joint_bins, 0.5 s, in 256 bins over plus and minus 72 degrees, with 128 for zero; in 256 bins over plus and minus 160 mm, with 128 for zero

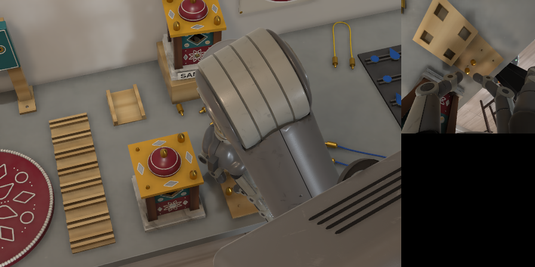R joints -39 25 -46 135 19 39 116, 419 -31 876, -4 -2 -100, -92 -40 5, 21, tips 0 -24 175, 30 125 157, 0 21 178, -30 125 157. Torso joints 740. Base. Camera -81 334 1931, 50 -29 -82, -49 -87 1

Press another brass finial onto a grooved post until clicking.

133 132 133 128 136 123 124 33 128 129 128 128 128 128 128 127 128 128 128 128 128 128 128 128
